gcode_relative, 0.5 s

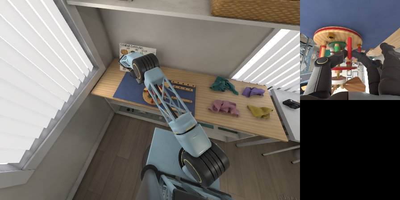R 649 442 114, -6 -72 -69, 99 -13 4, 8, tips 0 -18 176, 30 96 176, 0 13 178, -30 97 176. Base. Camera 5 222 898, 49 13 -86, 26 -96 0

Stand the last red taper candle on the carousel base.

G91 G1 X-61.5 Y-0.1 Z-0.5 A0.0 B-0.1 C9.3 S0.0
